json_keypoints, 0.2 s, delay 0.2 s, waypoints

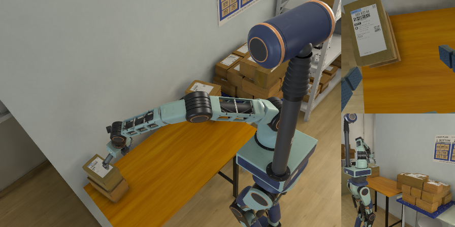R 542 510 1017, 42 6 -91, 15 -99 0, 138. Base. Camera -332 741 2027, 60 -41 -68, -67 -72 -16
{"arm": {"points": [492.1, 502.3, 1126.1, 530.8, 588.2, 1017.6, 554.1, 431.9, 1017.2]}, "base": [0.0, 0.0, 0.000]}

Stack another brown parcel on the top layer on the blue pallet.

{"arm": {"points": [492.2, 501.7, 1126.4, 530.9, 587.8, 1018.0, 554.2, 431.5, 1017.5]}, "base": [0.0, 43.1, 0.000]}
